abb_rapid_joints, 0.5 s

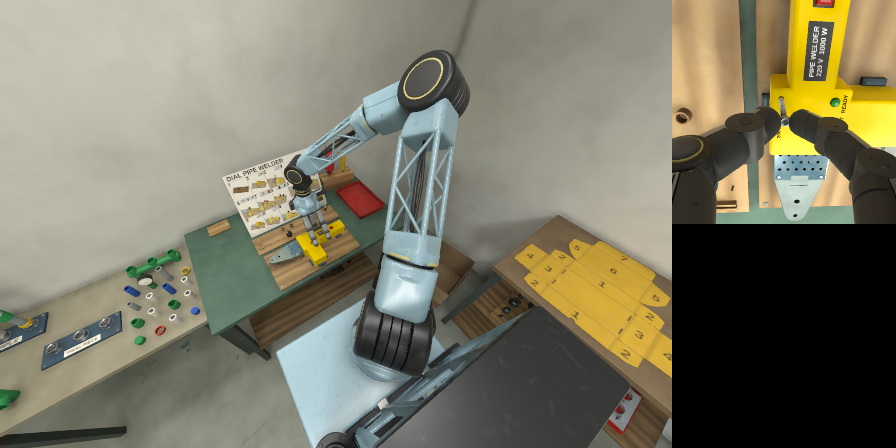R joints 49 49 57 118 -56 51 -140, 609 -56 107, -6 -1 -100, -100 -4 6, 5, tips 0 -15 176, 30 113 167, 0 14 178, -30 115 165. Torso joints 539. Base. Camera 6 164 875, 55 -32 -77, -51 -86 0
MoveAbsJ [48.9,48.9,56.5,118.0,-56.1,50.7,-139.9], vmax, fine, tool0;
g_MoveTo 5.2;
Set_thumb [0.0,-14.6,176.1];
Set_index [30.3,113.2,166.5];
Set_middle [0.0,13.9,178.3];
Set_ring [-30.3,114.7,165.4];
Set_torso [538.8];
Set_base [0.0,0.0,0.0];

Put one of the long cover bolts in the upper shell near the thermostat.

MoveAbsJ [48.8,49.1,56.2,118.1,-56.3,50.5,-139.7], vmax, fine, tool0;
g_MoveTo 0.0;
Set_thumb [0.0,-12.0,175.3];
Set_index [30.3,118.6,161.6];
Set_middle [0.0,9.6,177.4];
Set_ring [-30.3,119.1,161.6];
